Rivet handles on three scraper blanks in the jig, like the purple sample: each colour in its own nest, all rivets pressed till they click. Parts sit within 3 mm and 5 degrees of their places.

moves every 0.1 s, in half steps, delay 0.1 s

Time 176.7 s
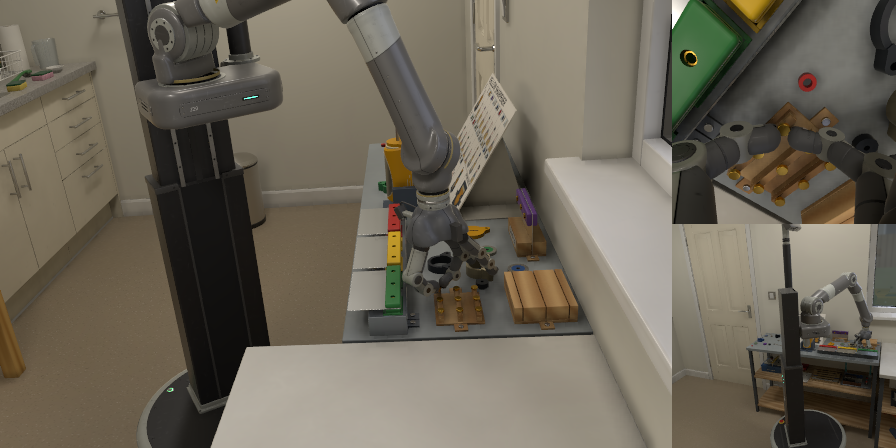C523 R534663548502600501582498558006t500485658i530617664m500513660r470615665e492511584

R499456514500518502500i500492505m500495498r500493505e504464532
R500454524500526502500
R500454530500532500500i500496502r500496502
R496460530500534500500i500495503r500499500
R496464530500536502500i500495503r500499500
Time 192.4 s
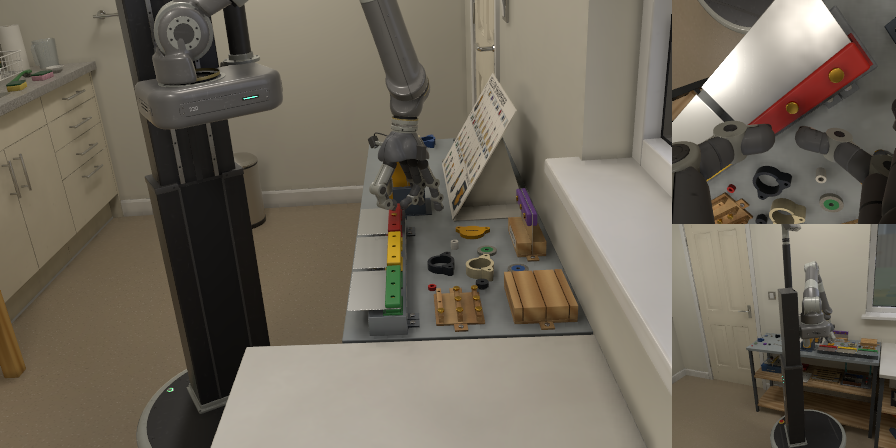C523 R522648617485598487576520562017t500480658i530609669m500520661r470609669e497491649

R534476408504496498500i500511491r500511491
R536480403504494498500i500508493r500507494
R534486402504494496500
R532492400504494494500i500503498
R530502400506494494500r500501499
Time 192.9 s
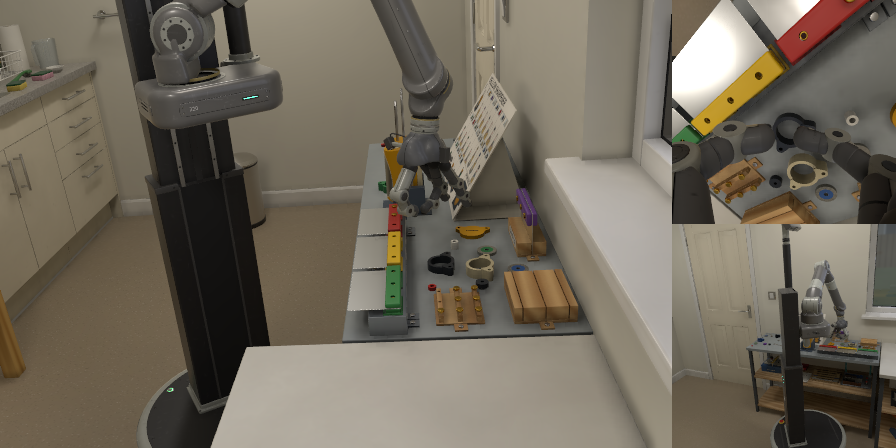C523 R532642591488599490573515567016t500480658i530623658m500519660r470624658e497490631

R530510400507492492500
R526522400507490492500e496534410
R522532402507490492500e496544412
R518542407507490490500
R518546409507490490500
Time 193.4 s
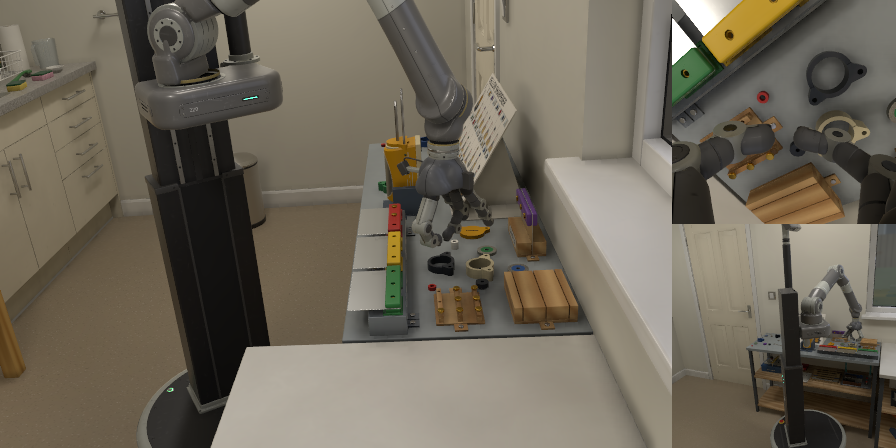C523 R539648564495600497568506574016t500480658i530624657m500519660r470624657e497498606

R513554421507492492500
R510558441506494494500
R506552468
R501538490500498496500
R500520500
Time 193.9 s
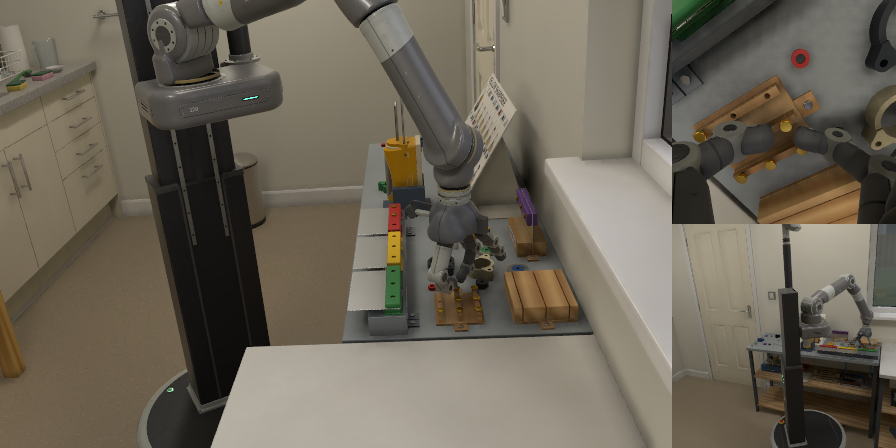C523 R542662547500600502563498578016t500480658i530624657m500519660r470624657e495515586

hold
hold
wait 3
R500500502
hold
hold
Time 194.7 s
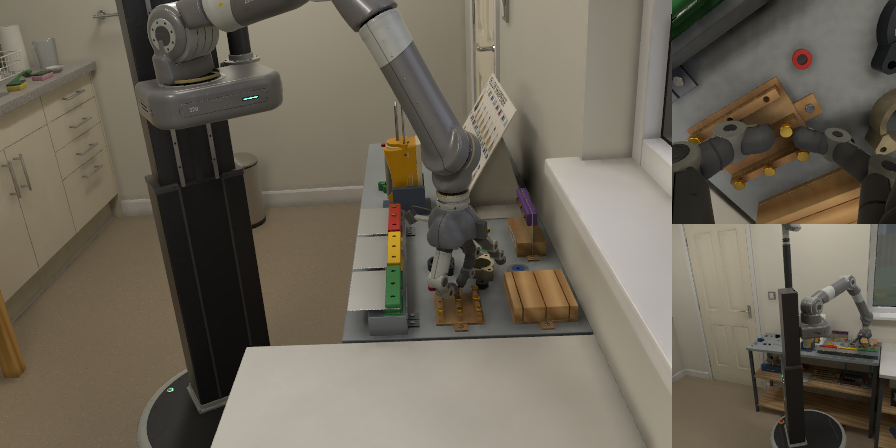C523 R543664548501600502563498578016t500480658i530624657m500519660r470624657e495517585

hold
R498498500
Rt500504500m500495500
Rt500505500
Rm500495500
Rt500504500m500494500
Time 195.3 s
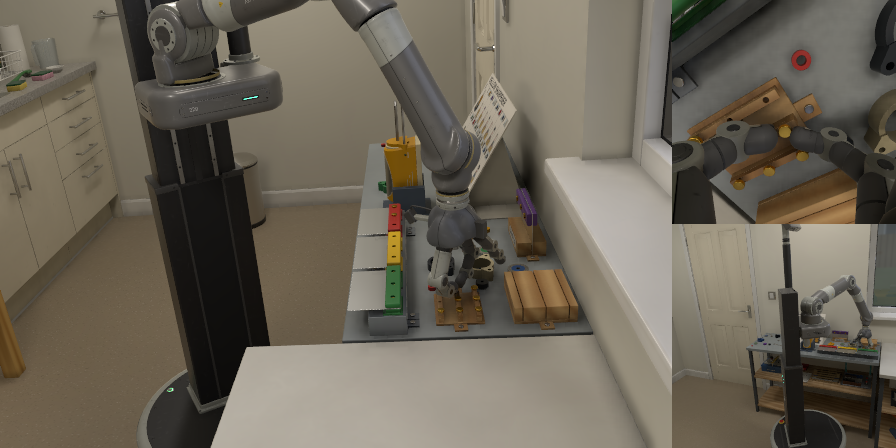C523 R542664548501600501563498578009t500483658i530624657m500515660r470624657e495516585

Rt500503500m500500499
R498500498t500504500
Rt500500499m500496498r500499501
Rt500501498i500496504m500493497r500494505
Ri500492507r500493506
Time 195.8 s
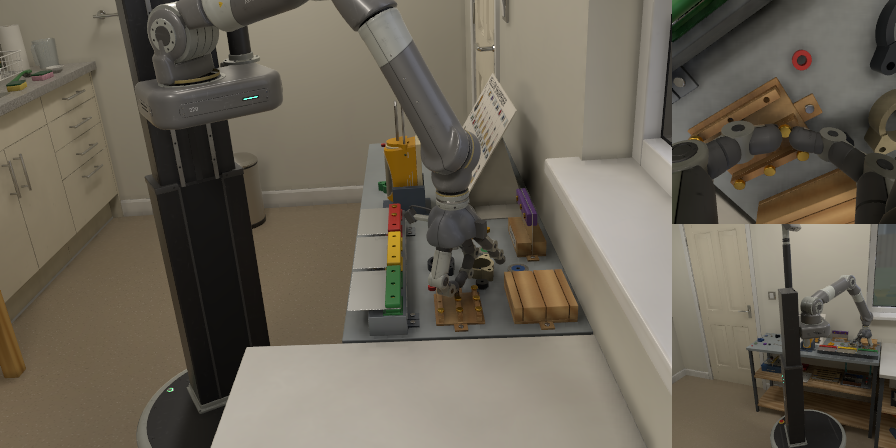C523 R542664548501600502563498578006t500486658i530624657m500515660r470624657e495516585

R500492498i500491508m500494498r500492506
R498484500i500493506r500492506
R496470504i500495504r500492506
R495458514500502500500i500496503r500492505
R490448537500504500500r500492505e498444534
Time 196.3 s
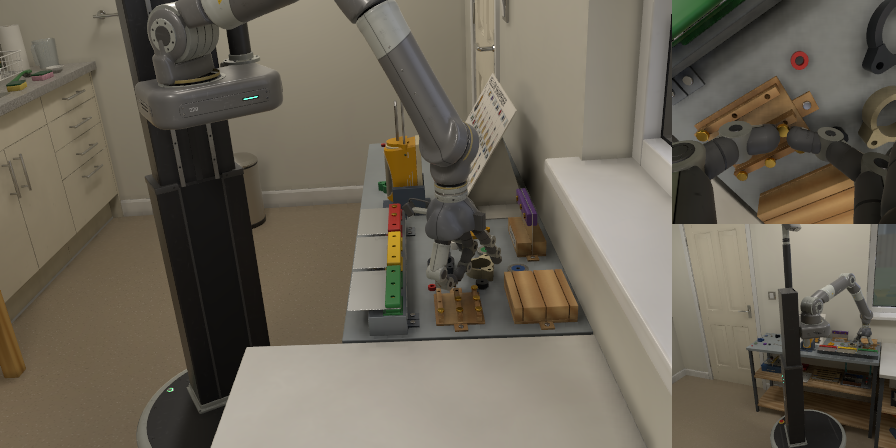C523 R542660548501600501563498578006t500484658i530613667m500513660r470613666e494513586

R482444559500504502500r500492505e497432548
R477448578498506502500r500493504
R473460586498510502500
R472476590500512502500
R468490592500510502500
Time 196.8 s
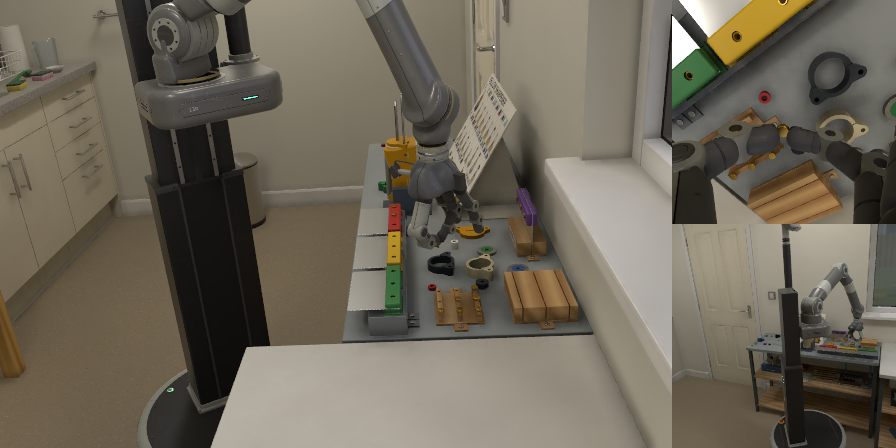C523 R536646567501600500568499573006t500484658i530612668m500513660r470601673e492495598

R464500593500506502500
R462502591500504502500
R462504591
R460508591502502502500e503484548
R461510587502502502500
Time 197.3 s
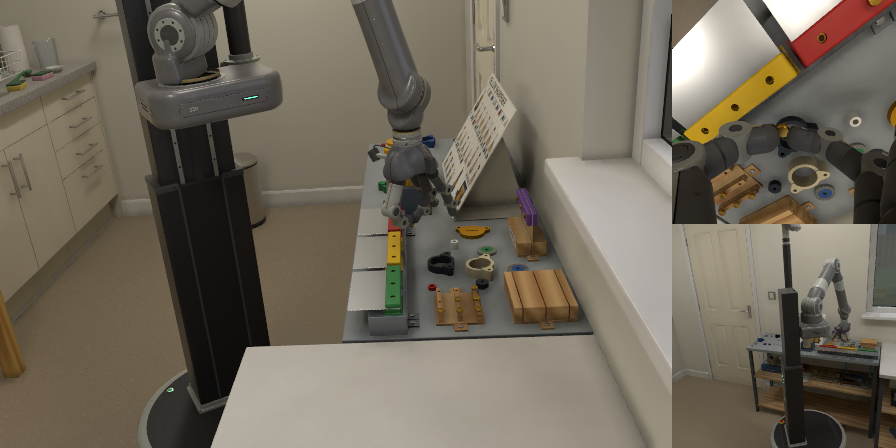C523 R527646590500600500572500569006t500484658i530612668m500513660r470601673e492487612

R465512578
R474512558500502500500
R482512537
R491508519
hold
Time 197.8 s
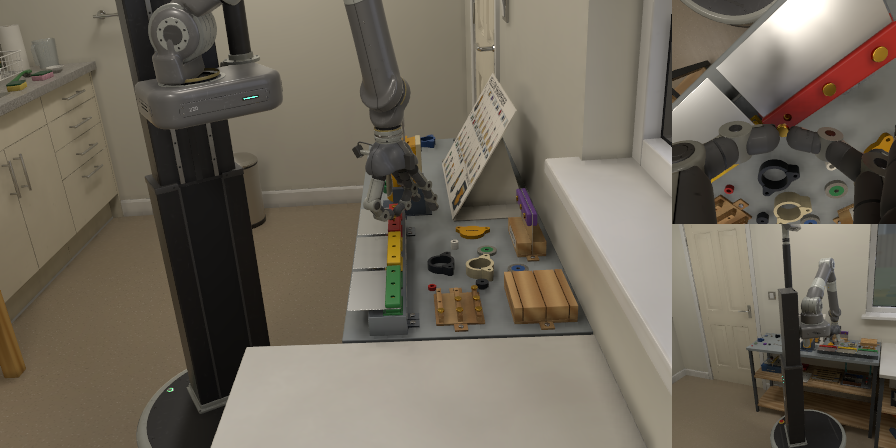C523 R518649609500600500573500568006t500484658i530612668m500512660r470601673e493485621

hold
hold
R502504500496500502500
R502506502492500505500
R502508504492500507500
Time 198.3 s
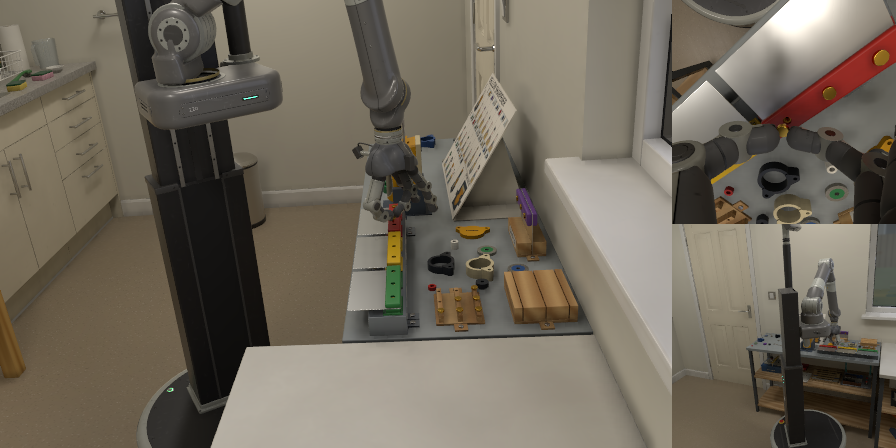C523 R518650609499600498573502568006t500484658i530612668m500512660r470601673e494486623

R504508502493500508500
R504508500490500507500
R502508502490500505500
R500508504494500504500
R500506500496500502500
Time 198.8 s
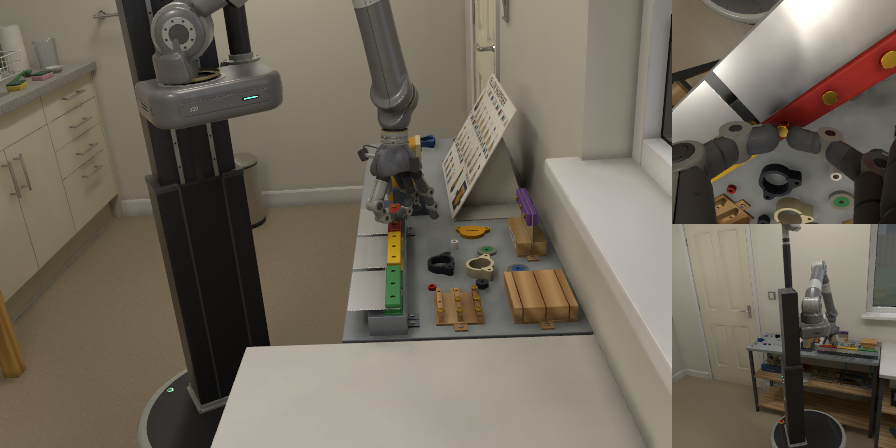C523 R519652610493599491573511568006t500484658i530612668m500512660r470601673e497490636

R500504498
hold
hold
R498496498502500500500
R498488498504500498500
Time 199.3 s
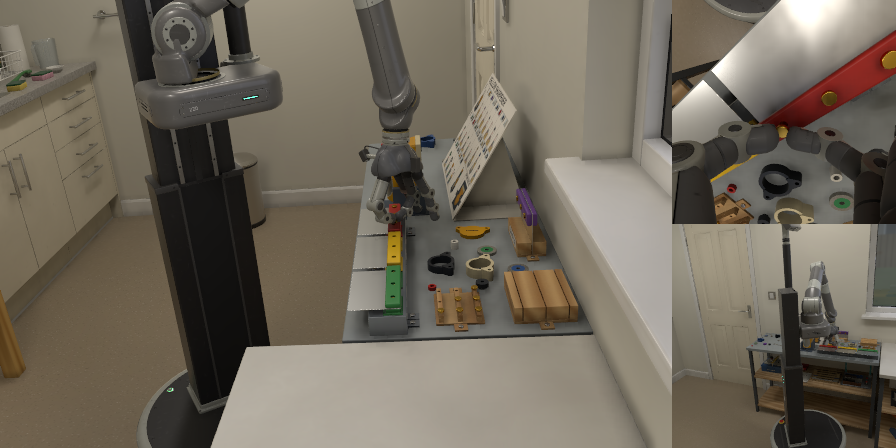C523 R519652610492599490573513567006t500483658i530612668m500512660r470601673e498491639

R498488498506500496500
R496492498508500493500
R496494498508500493500
R498494498510500493500
R498494498510500493500
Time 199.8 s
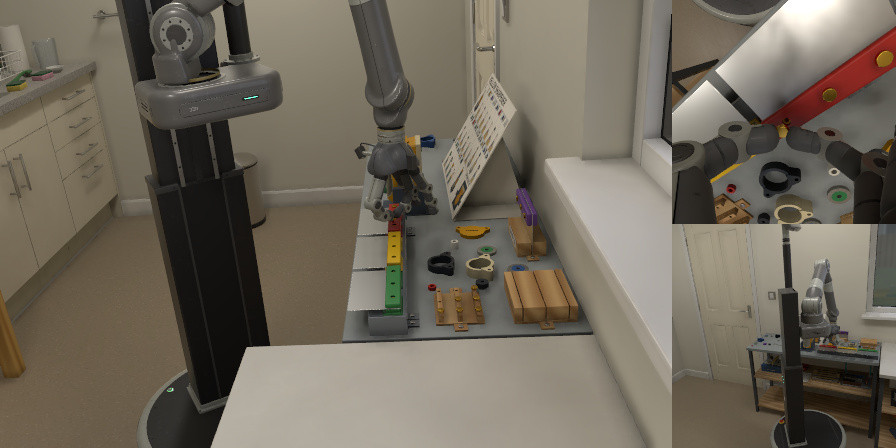C523 R518650610497600496573505568006t500483658i530612668m500512660r470601673e495487630

R498496496508500495500
R498498498
hold
hold
hold
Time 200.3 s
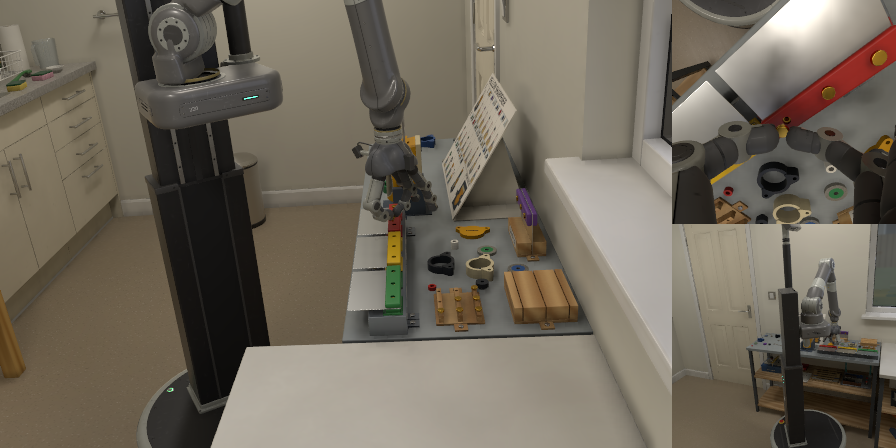C523 R518649609499600500573500568006t500483658i530612668m500512660r470601673e493485622

R502510502
R504518506
R502516506
R500510502
R500504500
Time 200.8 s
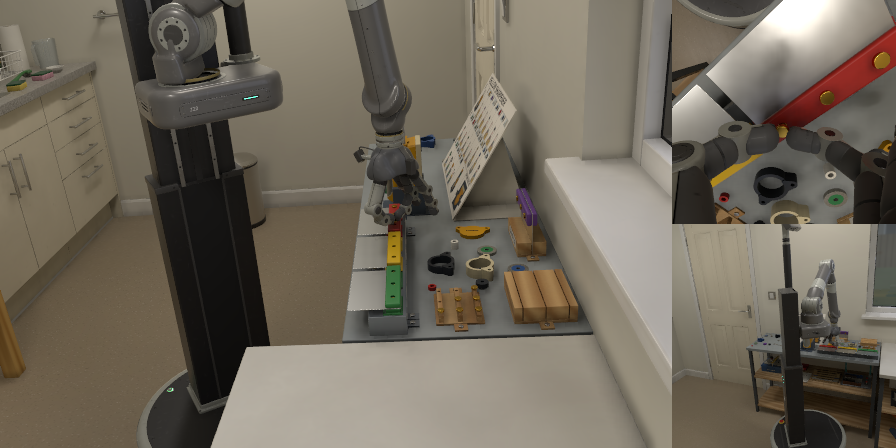C523 R519652610499600500573500568006t500483658i530612668m500512660r470601673e495488622

hold
hold
hold
R500502500
hold
hold
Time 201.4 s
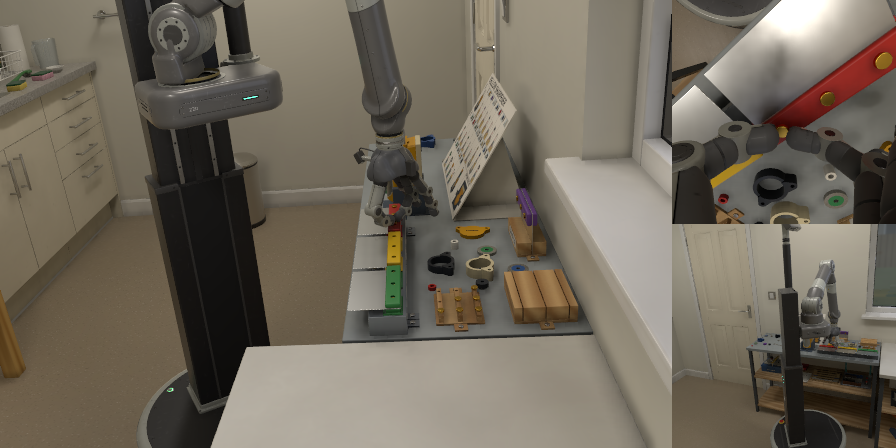C523 R519653610499600500573500568006t500483658i530612668m500512660r470601673e495489621

hold
R500502500
Rt500502499m500497499
Rt500501500m500499500
Rt500499500m500501500
Rt500498500m500502500
